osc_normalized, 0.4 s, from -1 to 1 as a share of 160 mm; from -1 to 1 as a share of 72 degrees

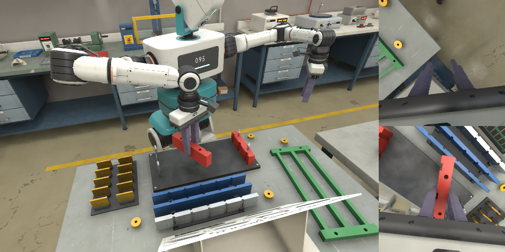R 366 -208 971, 0 -1 -100, 19 -98 1, 26. L 409 410 982, -1 0 -100, -59 81 0, 46. Base. Camera 824 -507 1464, -68 44 -59, 57 82 -4

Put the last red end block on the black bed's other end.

[-0.071, 0.146, -0.033, -0.002, 0.005, -0.119, 1.00, 0.000, 0.000, 0.000, 0.000, 0.000, 0.000, 0.28, 0.000, 0.000, 0.000]
